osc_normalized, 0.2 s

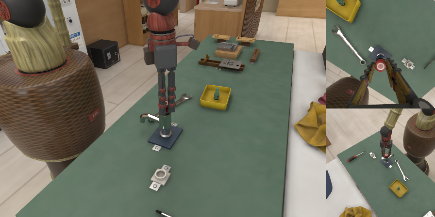R 503 -33 954, 0 0 -100, 55 -83 0, 36. Camera 695 -522 1302, -31 76 -58, 94 35 -4

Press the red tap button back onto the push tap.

[-0.002, 0.001, -0.030, 0.000, 0.000, 0.000, 0.63]
